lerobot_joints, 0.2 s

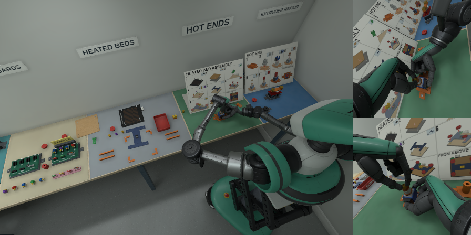R joints 21 16 -39 101 33 -38 58, 495 98 32, 1 85 -52, 100 0 1, 21, tips 17 22 124, 18 71 125, 6 45 63, -10 42 56, -22 42 51. L joints 65 50 -64 107 73 -60 -1, 501 103 86, 0 1 -100, -62 79 1, 0, tips 16 -35 124, 16 -57 125, 6 -44 68, -10 -40 60, -21 -40 55. Torso joints 275. Base. Camera -86 590 1061, 54 -15 -83, -31 -95 -3
{"right_j1.pos": 21.3, "right_j2.pos": 15.6, "right_j3.pos": -38.8, "right_j4.pos": 100.7, "right_j5.pos": 33.0, "right_j6.pos": -38.0, "right_j7.pos": 58.4, "right_grip.pos": 22, "right_thumb_x.pos": 17.2, "right_thumb_y.pos": 22.2, "right_thumb_z.pos": 124.2, "right_index_x.pos": 17.6, "right_index_y.pos": 71.4, "right_index_z.pos": 125.2, "right_middle_x.pos": 6.4, "right_middle_y.pos": 44.7, "right_middle_z.pos": 62.5, "right_ring_x.pos": -10.0, "right_ring_y.pos": 42.1, "right_ring_z.pos": 56.0, "right_little_x.pos": -21.9, "right_little_y.pos": 42.3, "right_little_z.pos": 50.9, "left_j1.pos": 65.1, "left_j2.pos": 50.4, "left_j3.pos": -64.1, "left_j4.pos": 107.0, "left_j5.pos": 72.8, "left_j6.pos": -60.4, "left_j7.pos": -0.9, "left_grip.pos": 0, "left_thumb_x.pos": 15.5, "left_thumb_y.pos": -35.2, "left_thumb_z.pos": 123.8, "left_index_x.pos": 16.0, "left_index_y.pos": -57.3, "left_index_z.pos": 125.3, "left_middle_x.pos": 6.3, "left_middle_y.pos": -43.6, "left_middle_z.pos": 68.3, "left_ring_x.pos": -9.6, "left_ring_y.pos": -40.3, "left_ring_z.pos": 60.2, "left_little_x.pos": -21.1, "left_little_y.pos": -40.4, "left_little_z.pos": 54.6, "t1.pos": 274.8, "forward.pos": 0.0, "left.pos": 0.0, "turn_left.pos": 0.0}

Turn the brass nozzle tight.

{"right_j1.pos": 21.3, "right_j2.pos": 15.5, "right_j3.pos": -38.9, "right_j4.pos": 100.2, "right_j5.pos": 32.9, "right_j6.pos": -37.9, "right_j7.pos": 58.2, "right_grip.pos": 6, "right_thumb_x.pos": 18.2, "right_thumb_y.pos": 55.3, "right_thumb_z.pos": 112.4, "right_index_x.pos": 20.4, "right_index_y.pos": 38.1, "right_index_z.pos": 112.1, "right_middle_x.pos": 6.4, "right_middle_y.pos": 44.8, "right_middle_z.pos": 62.4, "right_ring_x.pos": -10.3, "right_ring_y.pos": 42.0, "right_ring_z.pos": 56.2, "right_little_x.pos": -21.4, "right_little_y.pos": 41.5, "right_little_z.pos": 51.6, "left_j1.pos": 66.7, "left_j2.pos": 45.2, "left_j3.pos": -62.4, "left_j4.pos": 94.2, "left_j5.pos": 93.3, "left_j6.pos": -68.3, "left_j7.pos": -39.6, "left_grip.pos": 0, "left_thumb_x.pos": 17.0, "left_thumb_y.pos": -51.5, "left_thumb_z.pos": 117.9, "left_index_x.pos": 19.1, "left_index_y.pos": -39.5, "left_index_z.pos": 118.3, "left_middle_x.pos": 6.3, "left_middle_y.pos": -43.5, "left_middle_z.pos": 66.1, "left_ring_x.pos": -9.6, "left_ring_y.pos": -40.8, "left_ring_z.pos": 57.6, "left_little_x.pos": -20.9, "left_little_y.pos": -40.0, "left_little_z.pos": 53.3, "t1.pos": 274.6, "forward.pos": 0.0, "left.pos": 0.0, "turn_left.pos": 0.0}
